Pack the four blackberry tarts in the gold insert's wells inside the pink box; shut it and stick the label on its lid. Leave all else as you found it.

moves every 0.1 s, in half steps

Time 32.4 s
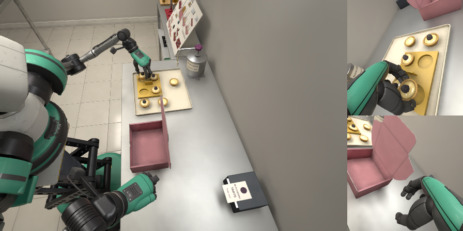C555 R476643283498600508578496563038t515520624i524573625m506574625r490540566l478539560e401616204 L459673443501600500418500557046t515485625i523425626m506425625r490459561l479460555e367660446

L499506502
hold
L500500500
L500502500
L494514504
L488526507
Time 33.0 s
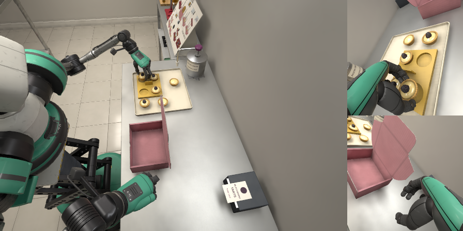C555 R476643283498600508578496563038t515520624i524573625m506574625r490540566l478539560e401616204 L459675444500600501418500557045t515485625i523425626m506425625r490459561l479460555e367661446

L490530507
L496524505t500497500
L499516502t500499500i500501500m500501500
Lt500501500i500499500m500499500
Lt500502500i500498500m500498500
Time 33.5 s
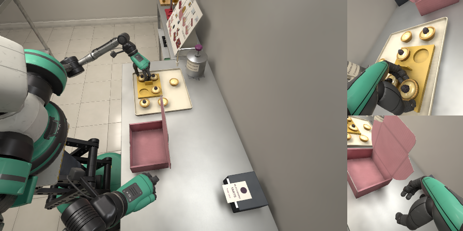C555 R476643283499600509578496563038t515520624i524573625m506574625r490540566l478539560e401616204 L457679445501600501418500557046t515485625i523425626m506424626r490459561l479460555e365663444

Lt500503500i500497500m500497500
Lt500504500i500496500m500497500
Lt500507500i500491500m500493500r500500501l500500501
Lt500509500i500489500r500500502l500500502
Lt500509500i500490500m500495500r500500503l500501503
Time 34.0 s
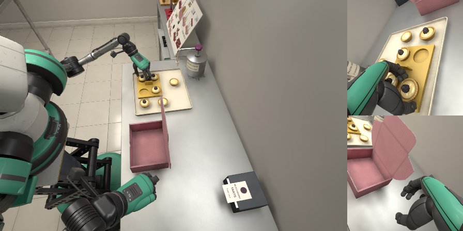C555 R476643283499600509578496563038t515520624i524573625m506574625r490540566l478539560e401616204 L458679445501600501418500557059t515490625i523415626m506417625r490459562l478460556e365663444

Li500494499
Lt500506499i501497499m500497500r500500502l501501502
Lt500501500m500499500r500500503l501500502
Lt500494500i500502501m500501500r500500501l501500500
Lr500500498l500499498
L500500500l500500497
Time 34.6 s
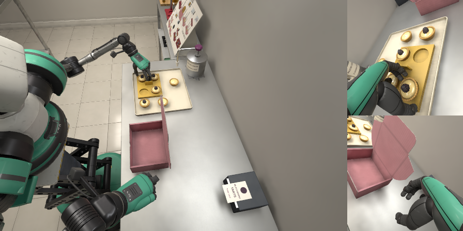C555 R476643283499600509578496563038t515520624i524573625m506574625r490540566l478539560e401616204 L457679445501600501418500557064t515493624i524412626m506417625r490459565l479461558e365663444

L499476497i500502500r500500497
L500450496l500500498
L503440479500506500500t500499500m500499500l501500500
L506454459500512500500t500503500m500497500r500500502l500500502
L512476426500520500500t500504500i500499500m500496500r500501503l500500504
